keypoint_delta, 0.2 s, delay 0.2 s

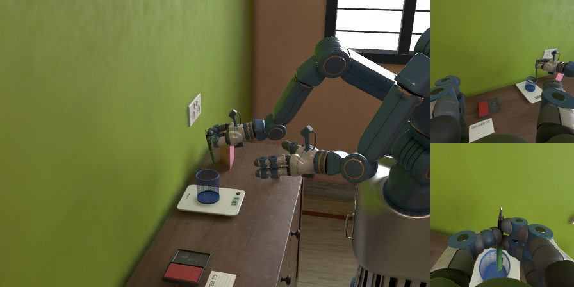R -30 737 1551, -98 20 6, 6 0 100, 0, tips 0 -12 108, 16 8 111, -15 8 112. L 141 600 1144, -82 14 55, 56 -2 83, 115, tips 0 72 116, 15 -71 117, -15 -71 117. Camera 1790, -1 44 90, 100 3 0

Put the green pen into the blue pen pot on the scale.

R475554493500502498499502498t500510492i499490491m500491493 L500499500500501501500501501
